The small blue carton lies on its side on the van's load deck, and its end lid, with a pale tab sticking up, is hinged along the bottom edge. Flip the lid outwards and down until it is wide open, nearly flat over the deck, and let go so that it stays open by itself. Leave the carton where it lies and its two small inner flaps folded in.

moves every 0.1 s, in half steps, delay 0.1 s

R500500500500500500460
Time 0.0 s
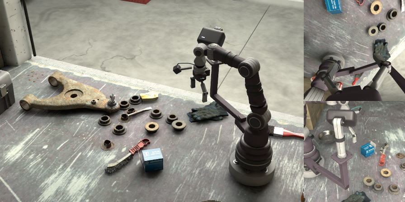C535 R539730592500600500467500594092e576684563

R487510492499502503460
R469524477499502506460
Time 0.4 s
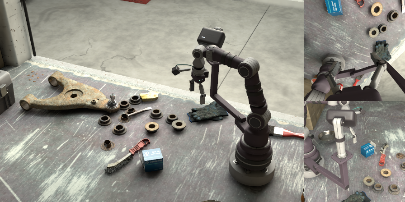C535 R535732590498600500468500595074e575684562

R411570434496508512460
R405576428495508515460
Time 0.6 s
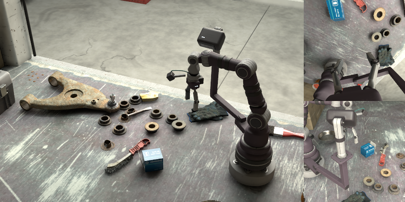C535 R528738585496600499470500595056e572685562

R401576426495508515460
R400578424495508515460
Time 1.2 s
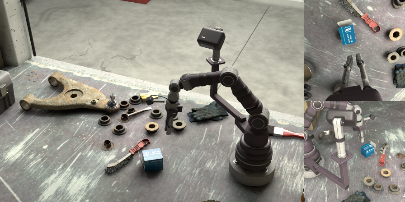C535 R505756568484599497477500597001e557693561

R408570431495508515500
R424560442496506512500
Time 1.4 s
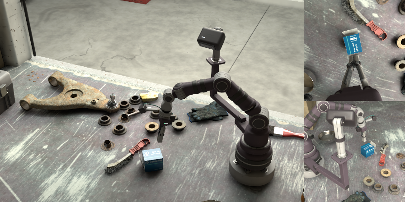C535 R497762562480598496479500598000e551699560

R448542460497506509500
hold
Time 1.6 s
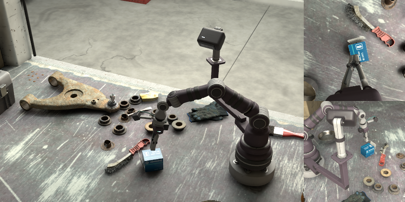C535 R492766558477597496481500598000e548703558

R486510490
hold
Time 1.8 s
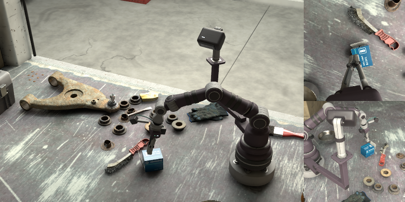C535 R491767557477597495482500598000e547704558

hold
hold
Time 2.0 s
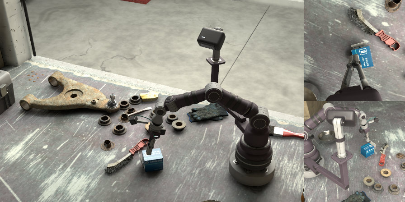C535 R491767557476597495482500598000e547705558

R498500501
R490508499
R480518499
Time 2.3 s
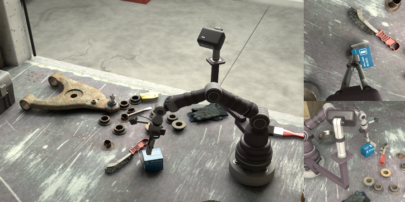C535 R490767557476597495482500598000e547705558

R471526495
R465532494
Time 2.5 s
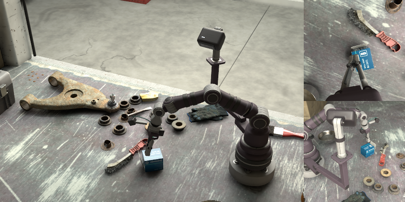C535 R488769557476597495482500598000e545708558

R460534493500500507500
R457538492498500516500
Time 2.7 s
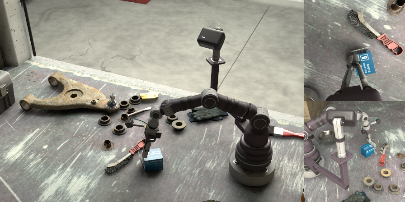C535 R485772556476597495482500598000e543713557

R458540491498500518500
R461542492497500517500
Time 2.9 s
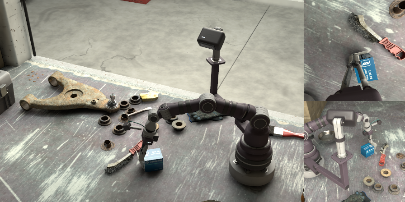C535 R481776556470595495482500598000e542716557

R468544495497500514500
R473544496497500514500
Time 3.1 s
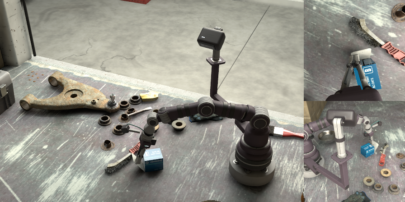C535 R479778555467594494482500598000e541720557

R481536496498500511500
R486528497498500511500
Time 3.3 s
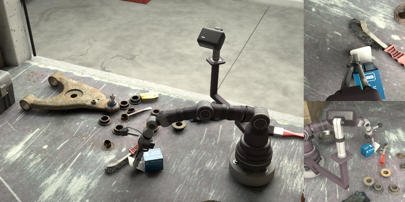C535 R478782555464593493482500598000e540724557

R492520498
hold
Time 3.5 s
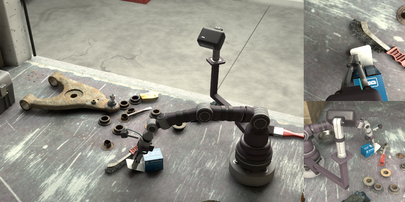C535 R477784555462592493482500598000e540725557

hold
hold
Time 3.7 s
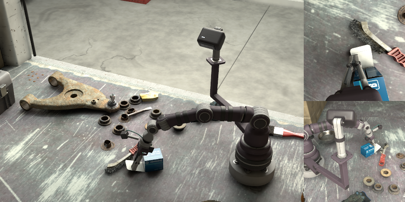C535 R476784555461592493482500598000e540725557

R500502500
hold
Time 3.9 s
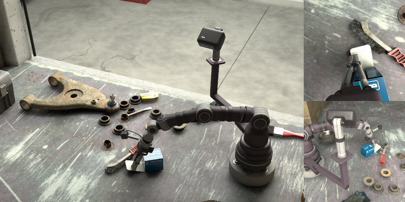C535 R476784555461592493482500598000e540725557

hold
hold
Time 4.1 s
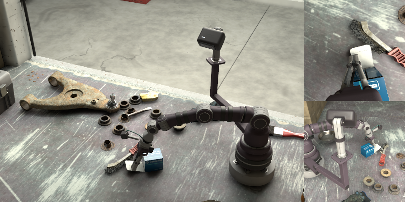C535 R476784555461592493482500598000e540725557

R503478501500500500540
R506454501500500500540
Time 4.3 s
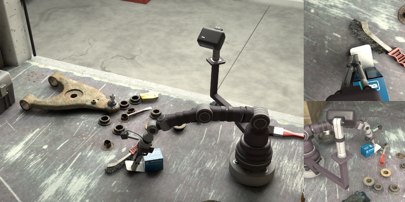C535 R477784555461592493482500598000e540725557

R508426502500500500540
R514410503500500500540
